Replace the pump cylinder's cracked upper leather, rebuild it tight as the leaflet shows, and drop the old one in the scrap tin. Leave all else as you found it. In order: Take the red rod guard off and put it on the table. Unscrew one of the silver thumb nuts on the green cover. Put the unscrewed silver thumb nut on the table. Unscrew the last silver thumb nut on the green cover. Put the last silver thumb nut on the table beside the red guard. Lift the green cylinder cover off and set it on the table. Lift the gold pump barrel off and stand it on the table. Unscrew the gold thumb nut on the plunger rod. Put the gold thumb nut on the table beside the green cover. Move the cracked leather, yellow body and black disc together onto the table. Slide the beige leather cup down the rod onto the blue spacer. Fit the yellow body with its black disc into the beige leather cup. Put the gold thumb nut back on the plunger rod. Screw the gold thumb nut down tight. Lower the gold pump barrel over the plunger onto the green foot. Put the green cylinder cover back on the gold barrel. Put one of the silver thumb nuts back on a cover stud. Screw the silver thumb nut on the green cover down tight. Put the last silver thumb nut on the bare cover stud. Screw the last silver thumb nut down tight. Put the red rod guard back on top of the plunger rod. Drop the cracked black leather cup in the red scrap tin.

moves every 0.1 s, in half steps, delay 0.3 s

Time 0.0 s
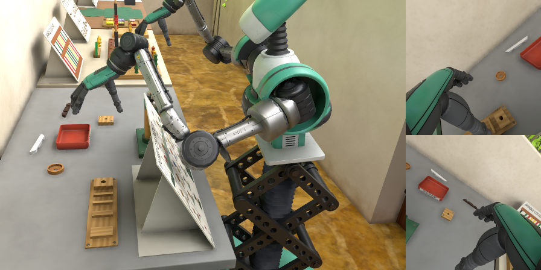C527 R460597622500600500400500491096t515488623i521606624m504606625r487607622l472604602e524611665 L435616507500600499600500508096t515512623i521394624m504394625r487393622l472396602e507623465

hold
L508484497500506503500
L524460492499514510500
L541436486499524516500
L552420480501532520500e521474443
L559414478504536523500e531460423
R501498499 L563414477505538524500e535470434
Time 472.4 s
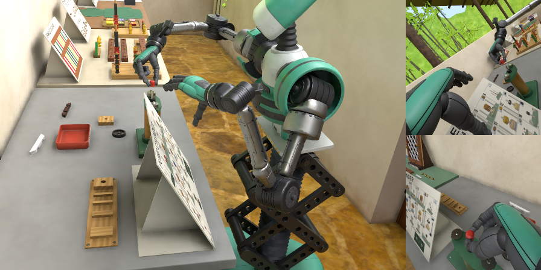C527 R465619570534579449418499443004t515533624i516559625m507545562r490543555l478542551e521590676 L496605496460580546553560440096t515512623i521394624m504394625r487393622l472396602e563654468

R500514500
hold
hold
hold
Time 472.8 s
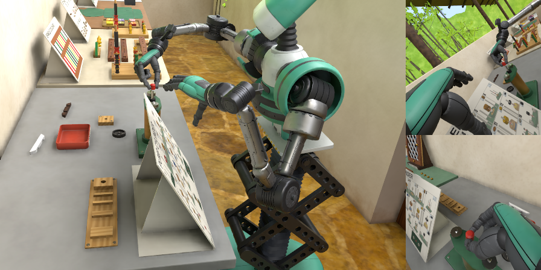C527 R465623570532580449418496443004t515533624i516559625m507545562r490543555l478542551e522591676 L496605496460580546553560440096t515512623i521394624m504394625r487393622l472396602e563654468

R501502499
R501506499
R500506500
R500504500
R500504500
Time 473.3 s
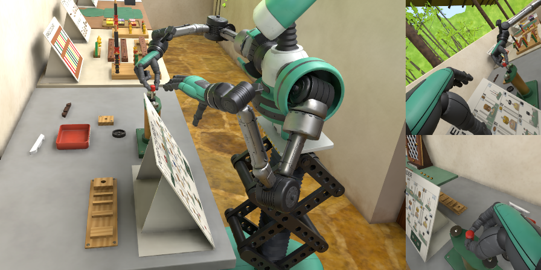C527 R466624570532580449418496443004t515533624i516559625m507545562r490543555l478542551e522591676 L496605496460580546553560440096t515512623i521394624m504394625r487393622l472396602e563654468

hold
hold
hold
R500502500t502516495i502484495
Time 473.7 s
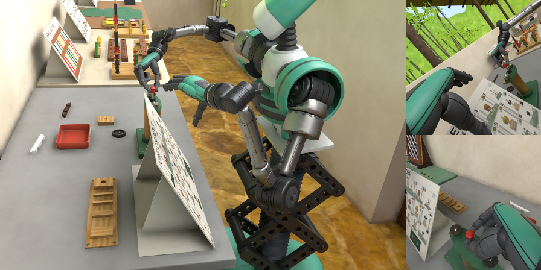C527 R466625570532580449418496443004t515533624i516559625m507545562r490543555l478542551e522591676 L496605496460580546553560440096t515512623i521394624m504394625r487393622l472396602e563654468

R500504500i503484494
R500506500
R500508500i503483494
R500508500
R501508501
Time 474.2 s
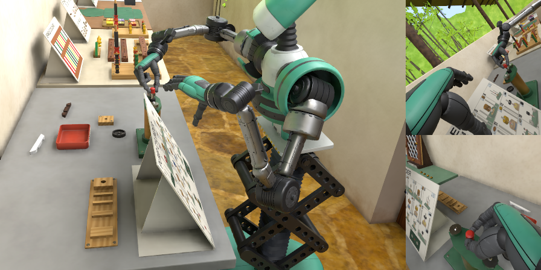C527 R465625570532580449418496443004t516533624i516559625m507545562r490543555l478542551e522592676 L496605496460580546553560440096t515512623i521394624m504394625r487393622l472396602e563654468

hold
R501506499
hold
hold
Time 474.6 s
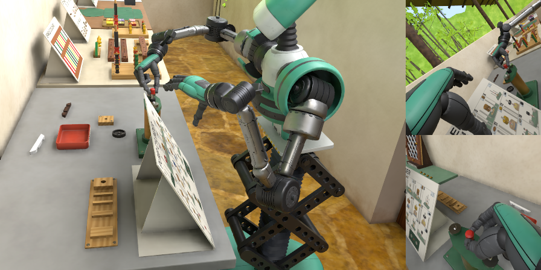C527 R465626570531580448418496443004t516533624i516559625m507545562r490543555l478542551e522592677 L496605496460580546553560440096t515512623i521394624m504394625r487393622l472396602e563654468

Rt501514496i502486495
R503504500t501511497i502489496
R503502500t500509497i501491497
Rt500508498i500492498
R500500500t500506498i500493498m500500501r500500501
Ri501493498m500499502l500499501
R500498500t501505499i501494498r500499502
R500494500m500499502l501499502
R503492500t501505499m500500502r500499502
R503490500t501505499i501495499m500500502
